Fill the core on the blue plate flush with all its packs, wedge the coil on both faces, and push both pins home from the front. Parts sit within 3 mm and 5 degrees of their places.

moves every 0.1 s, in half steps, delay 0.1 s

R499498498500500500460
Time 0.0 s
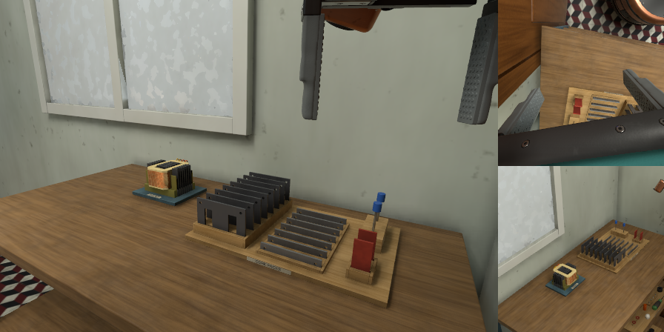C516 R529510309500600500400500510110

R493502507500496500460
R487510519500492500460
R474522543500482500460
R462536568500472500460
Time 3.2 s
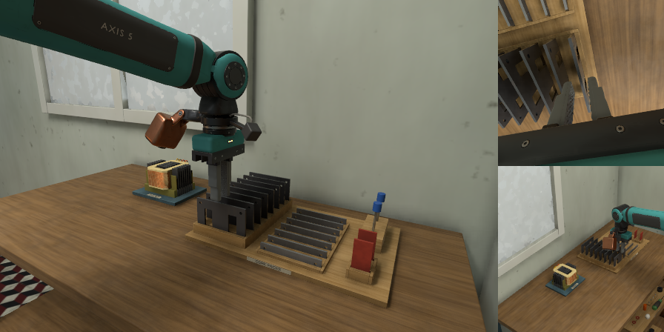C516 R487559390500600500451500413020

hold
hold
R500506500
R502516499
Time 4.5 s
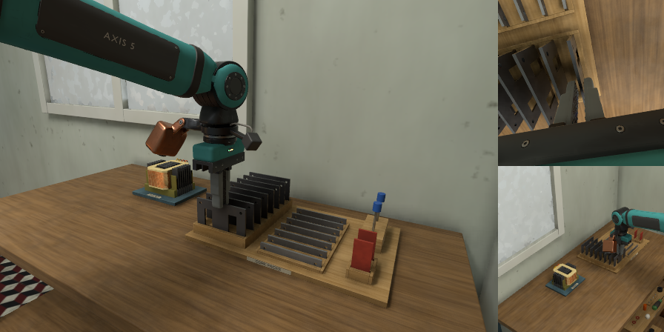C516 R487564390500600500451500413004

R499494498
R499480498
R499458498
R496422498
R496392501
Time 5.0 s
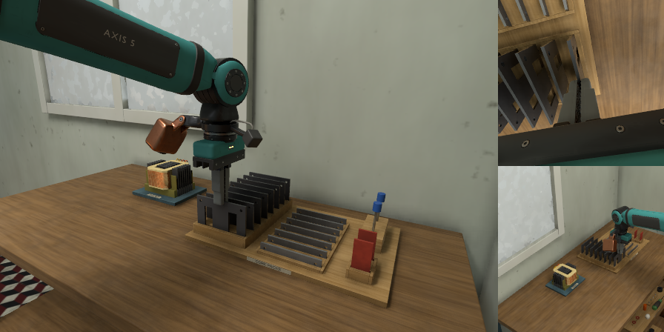C516 R487561390500600500451500413003

R490374510
R480374524
R460396548
R440422572
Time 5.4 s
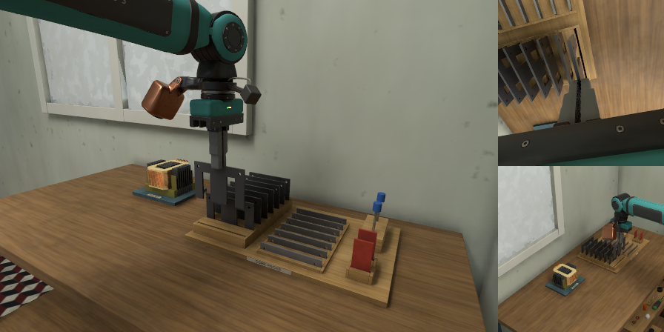C516 R485541392500600500451500413003

R425456592
R420478601
R418492602
R418496602
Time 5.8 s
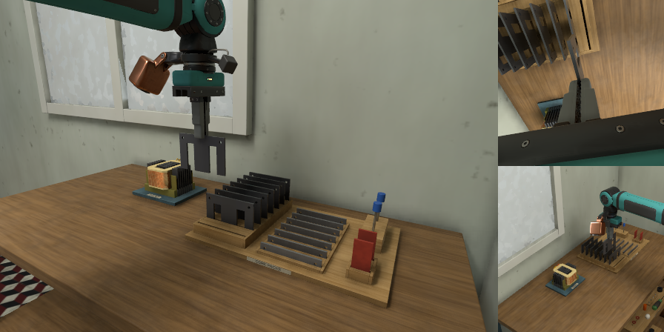C516 R474531407500600499451499413003

R415496602
R416498603
R416496603
R417498605
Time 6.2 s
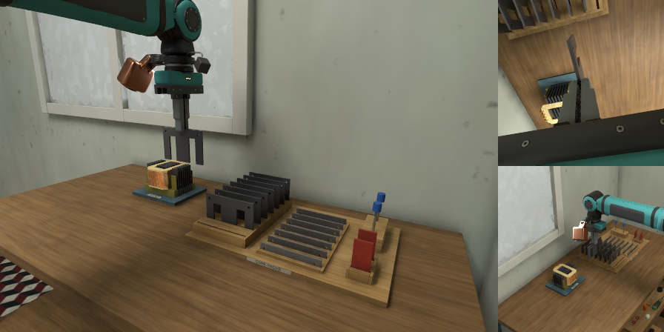C516 R459531426500600499451499413003

R417498605
R420500601
R429508587
R444518566
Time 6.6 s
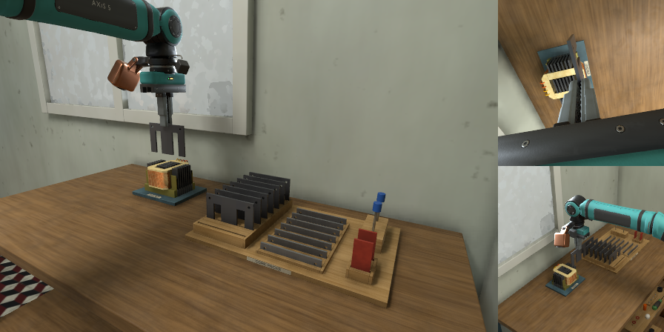C516 R445531444500600499451499413003

R466522539
R484518516
hold
R499502498
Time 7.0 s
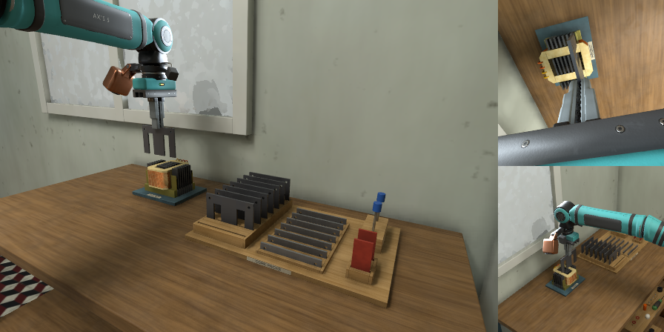C516 R437535454500600499451500413003

hold
R499498498
hold
hold
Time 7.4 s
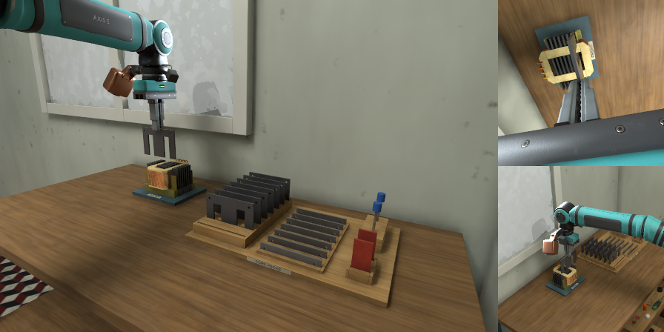C516 R437536454500600500451500413003

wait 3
R499510498
R502524499
R502534499
R500534500
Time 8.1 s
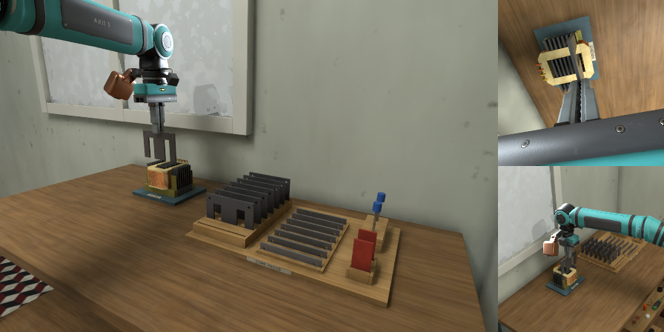C516 R438539454500600500451500413003

R499526498
R499520498
R499510498
hold
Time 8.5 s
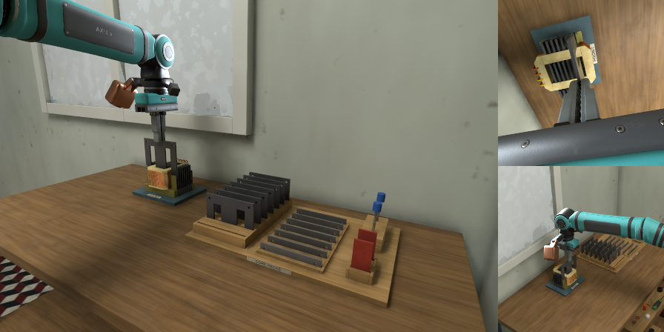C516 R438544454500600500451500413003

hold
hold
R498508497
R498520497
R499538498
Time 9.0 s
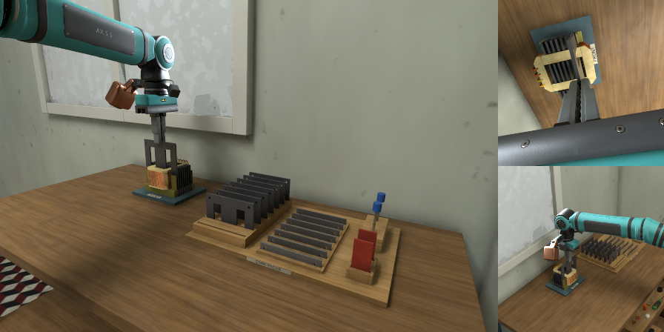C516 R438545454500600500451500413003

R499548498
R499548498
R499538498
R499518498
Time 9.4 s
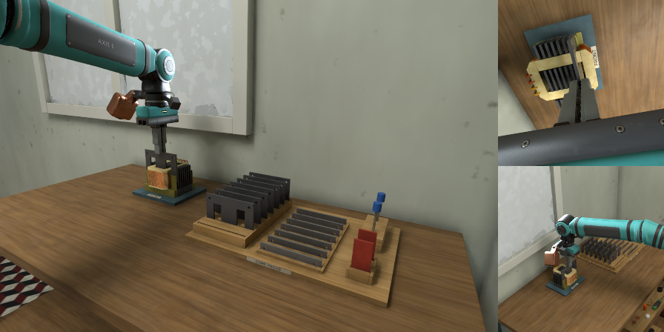C516 R438553454500600500451500413003

R499506498
hold
hold
R499498498502500499517
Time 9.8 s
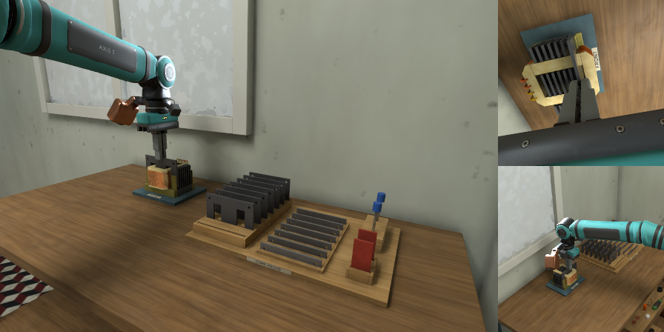C516 R438556454500600500451500413003

hold
hold
hold
R498494497
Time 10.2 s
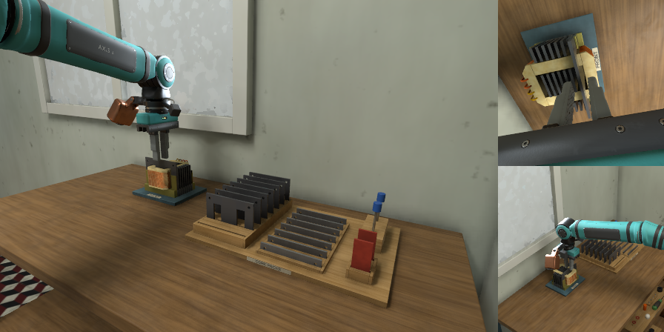C516 R438556454500600500451501413020

R503482493
R511472485
R536472457
R561482430
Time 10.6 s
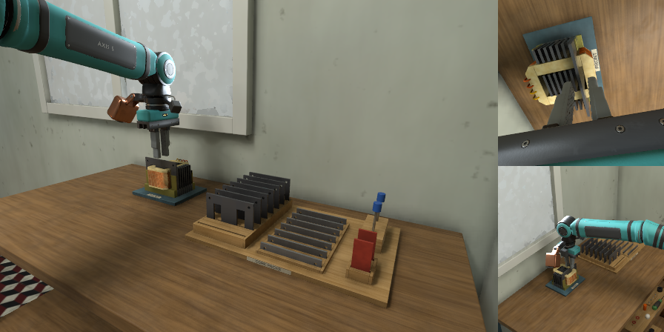C516 R439553452500600500451500413020

R579492410
R585498406
R587502404
R587502404
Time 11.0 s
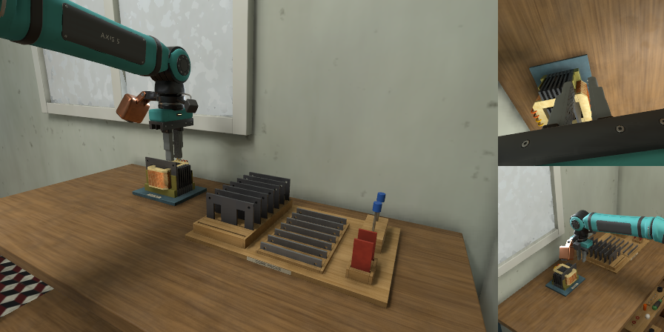C516 R453552437500600501452501413020

R586502403
R586502403
R586504403
R587504402
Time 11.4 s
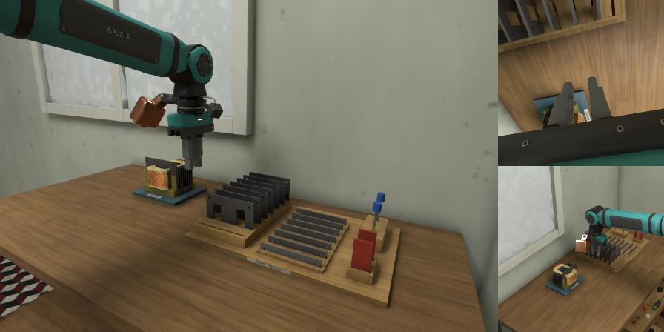C516 R469553420500600501452501413020

R587504402
R585506406
R573514419
R557520438
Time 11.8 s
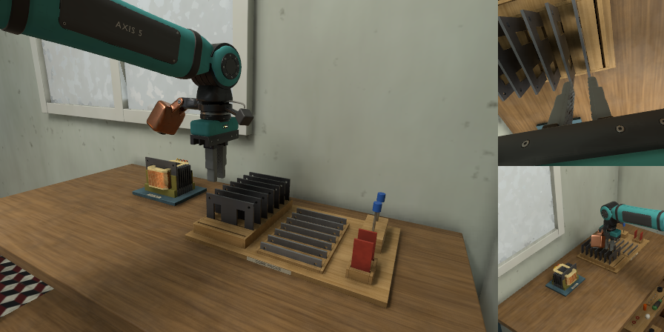C516 R485555403500600501451501413020

R531522464
R513520484
hold
hold
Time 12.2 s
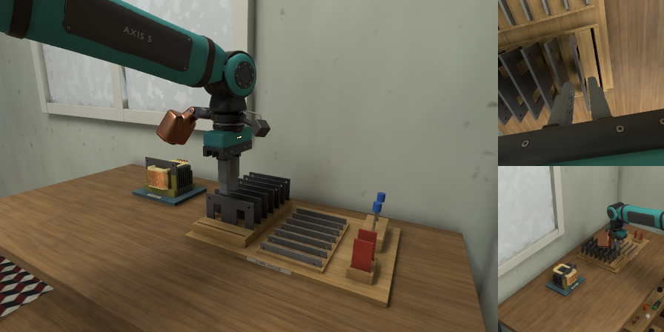C516 R491559397500600501451500413020

hold
R498506497
R498514497
R498520497
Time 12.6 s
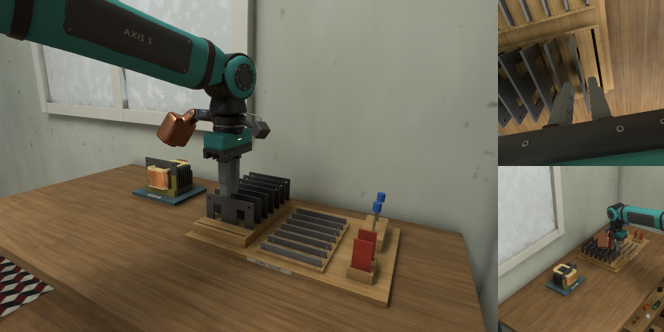C516 R491560397500600500451500413020

R497518500
R497512500
hold
hold
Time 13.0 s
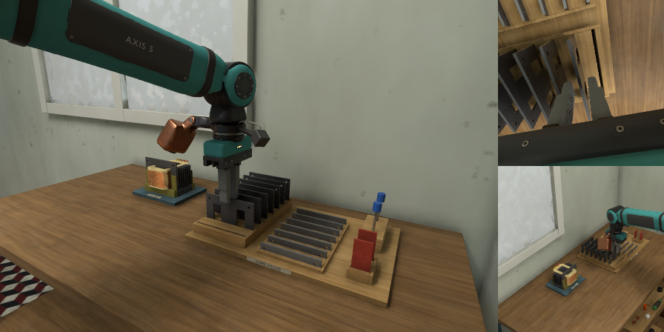C516 R491563397500600500451500413020

R499498498500500500480
hold
hold
hold
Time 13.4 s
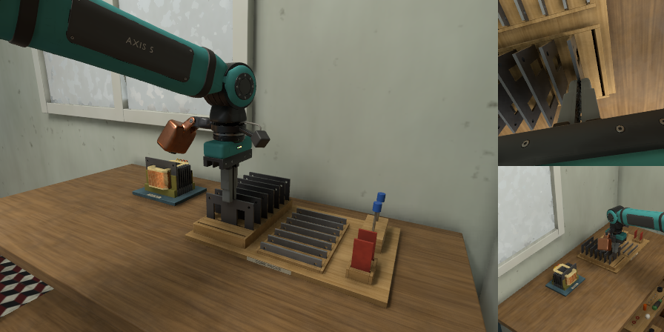C516 R491564397500600500451500413004

R499494498
R499480498
R499458498
R496424498
R494396499
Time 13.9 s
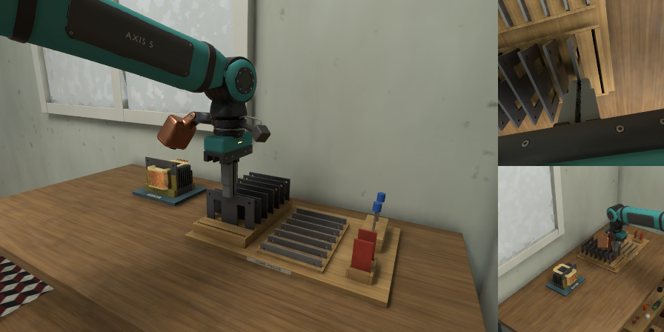C516 R491560397500600500451500413003

R489376508
R479374519
R460394543
R439420565
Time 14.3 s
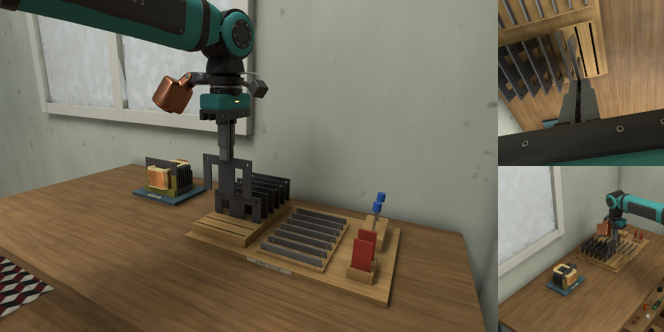C516 R489539400500600500451500413003

R424454583
R415476592
R413490596
R412496597
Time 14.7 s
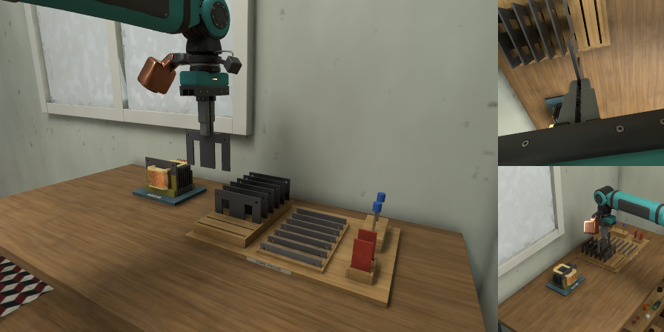C516 R475531414501600500451500413003

R412498597
R412498597
R412496597
R412498597
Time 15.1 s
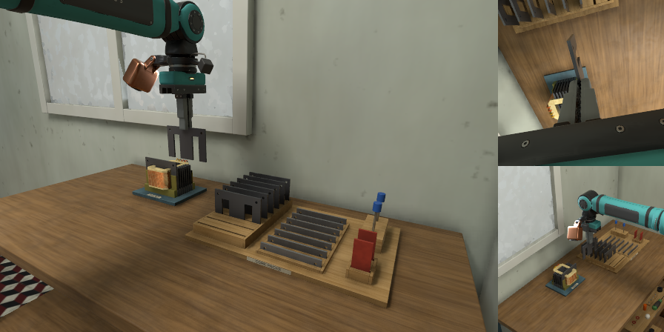C516 R460531432501600500451500413003

R412498597
R414502593
R425508580
R441518562
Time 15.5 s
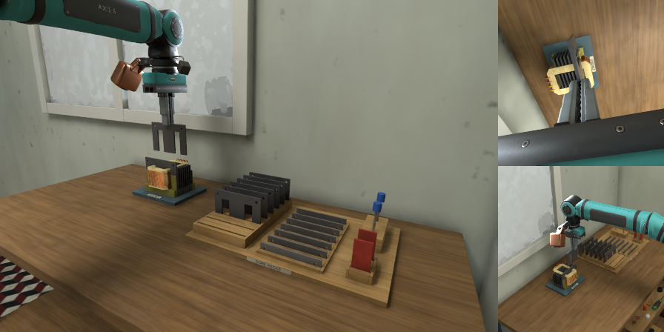C516 R444531449501600500451500413003

R465520534
R484518516
R497510502
R499504498
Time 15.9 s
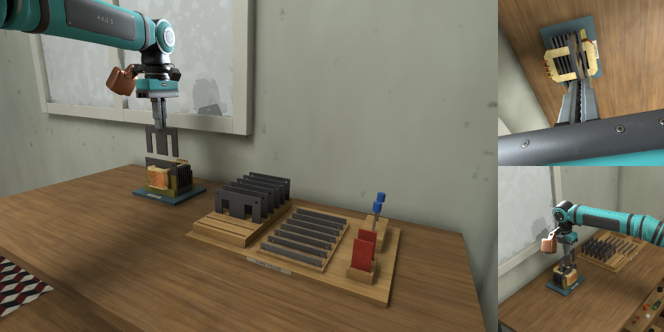C516 R438535456500600500451500413003

hold
hold
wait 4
R499512498
R499526498
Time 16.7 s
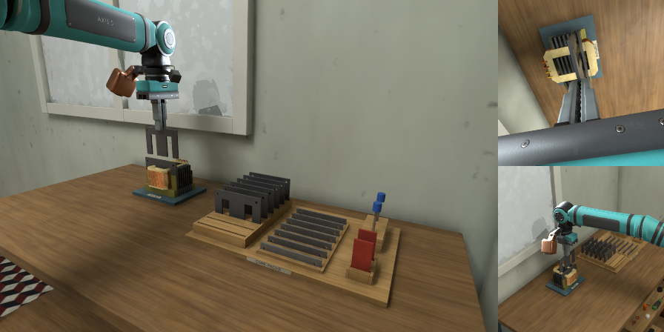C516 R438536456500600500451500413003

R499536498
R499532498
R498530497
R498528497
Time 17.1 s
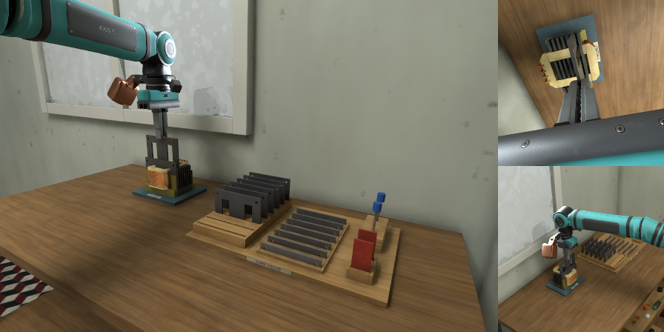C516 R439542456500600500451500413003

R498540497
R499554498
R499556498
R499548498
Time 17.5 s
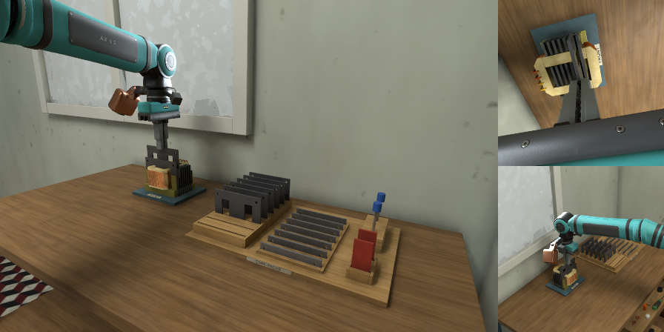C516 R439551456500600500451500413003

R499526498
R499510498
hold
hold
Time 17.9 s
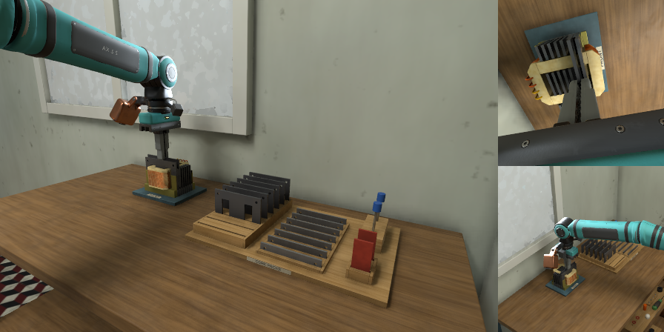C516 R439556456500600500451500413003

hold
R498496497500500500517
hold
hold
hold
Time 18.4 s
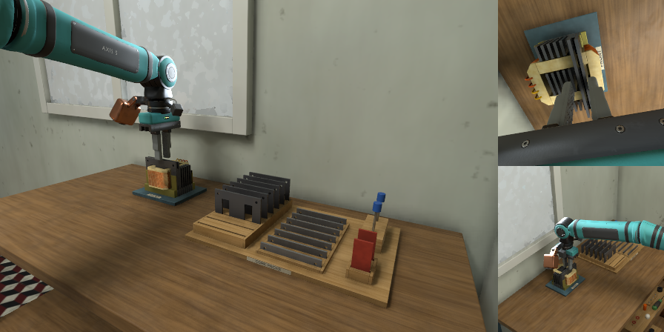C516 R439556455500600500451500413020

R500492497
R507478493
R524472475
R552476449
R576488427
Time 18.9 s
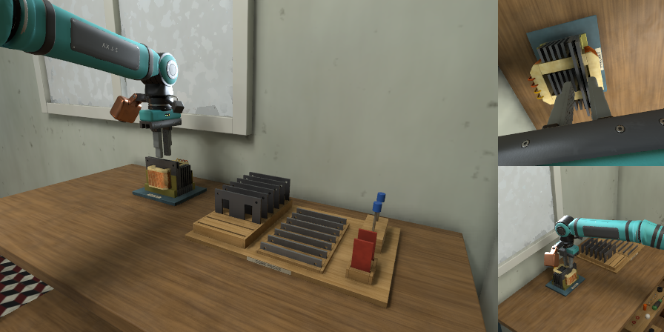C516 R440554454500600500451500413020

R588494416
R590498412
R591500411
R591502411
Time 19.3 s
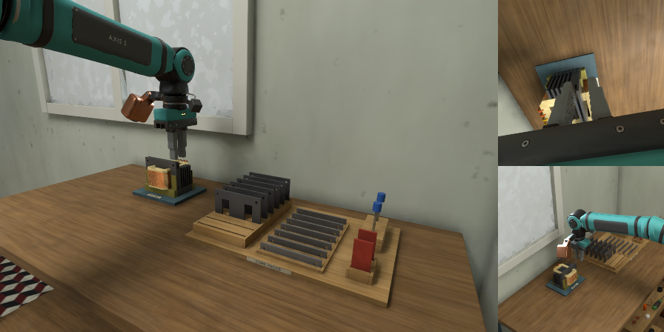C516 R455552441500600501452500413020

R591502411
R590504412
R591504411
R591504411
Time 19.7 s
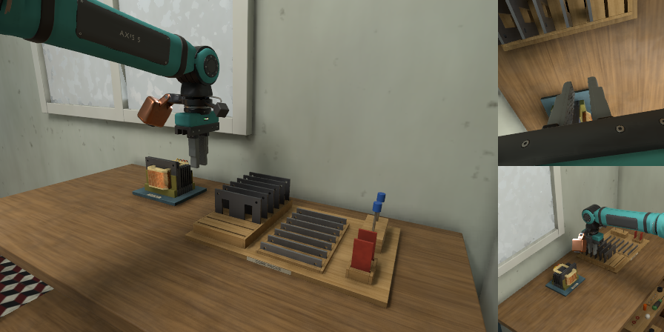C516 R472553425500600501452500413020

R591504411
R583510419
R569518434
R545524456
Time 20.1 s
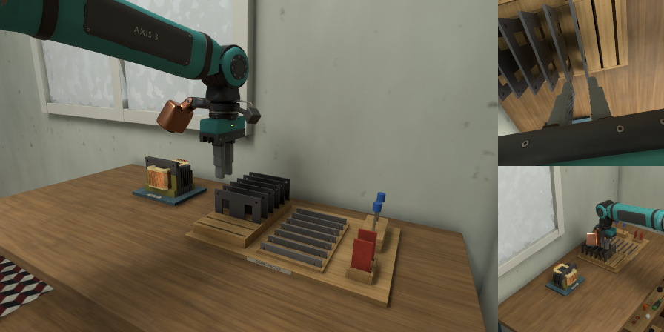C516 R488555410499600501451500413020

R523522477
R506514491
R499506498
R497500500
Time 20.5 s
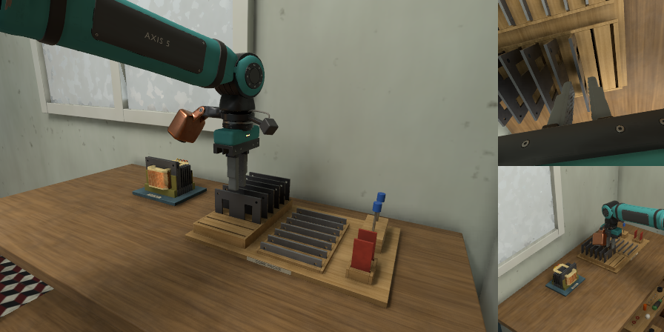C516 R495559404500600500451500413020

hold
hold
R499504498
R499514498
R499520498
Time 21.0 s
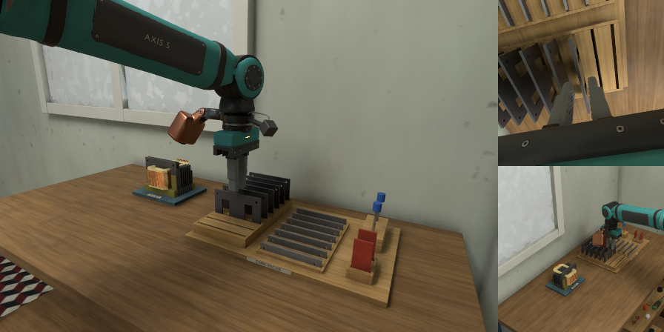C516 R495560404500600500451500413020

R497518500
R496510498
hold
hold
